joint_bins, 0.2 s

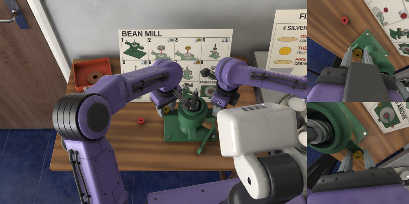R joints 93 45 97 115 -43 -120 -114, 432 -129 132, -1 0 -100, 71 -70 -1, 35. L joints 144 8 38 102 -15 -67 91, 465 59 131, 0 0 -100, 41 -91 0, 34. Torso joints 628. Base. Camera -34 160 979, 54 -6 -84, -16 -99 -3

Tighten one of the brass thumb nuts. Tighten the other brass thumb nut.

135 129 120 128 127 136 156 7 123 135 134 129 118 124 103 10 128 128 128 128
